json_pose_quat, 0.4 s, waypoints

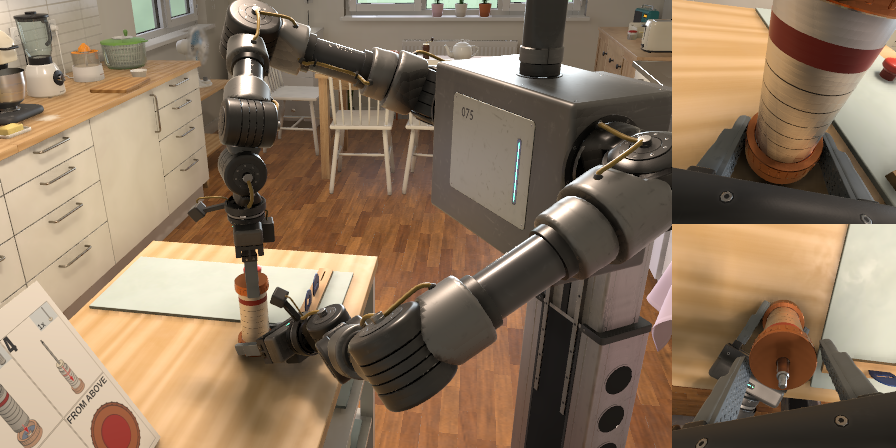R 489 -176 142, 0 0 -100, -21 -98 0, 69. L 490 -175 17, 46 -78 -42, -86 -51 0, 65. Base. Camera 705 816 696, -33 -85 -41, -93 37 -2
{"right": {"position": [0.489, -0.176, 0.142], "rotation": [0.000, 0.994, -0.106, -0.001], "gripper": 0.069}, "left": {"position": [0.490, -0.175, 0.017], "rotation": [0.266, 0.732, -0.419, 0.466], "gripper": 0.065}, "base": [0.000, 0.000, 0.000]}

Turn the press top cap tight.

{"right": {"position": [0.489, -0.175, 0.142], "rotation": [0.001, 0.944, 0.329, -0.001]}, "left": {"rotation": [0.266, 0.731, -0.419, 0.467], "gripper": 0.055}}
